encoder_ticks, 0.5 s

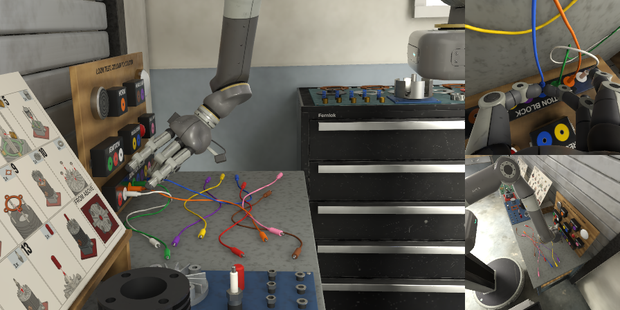R joints -18 70 -32 101 -31 -64 0, 728 22 65, 61 37 -70, -11 92 38, 2, tips 0 -14 159, 30 96 176, 0 11 162, -30 95 176. Torso joints 904. Base. Camera 275 1131 411, 22 -94 -24, -97 -22 -3
1848,2849,1688,3200,1691,1322,2048,2,0,-14,159,30,96,176,0,11,162,-30,95,176,904,0,0,2048

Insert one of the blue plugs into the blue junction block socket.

1848,2851,1687,3185,1682,1331,2055,0,0,9,141,30,95,176,0,-25,130,-30,95,176,904,0,0,2048
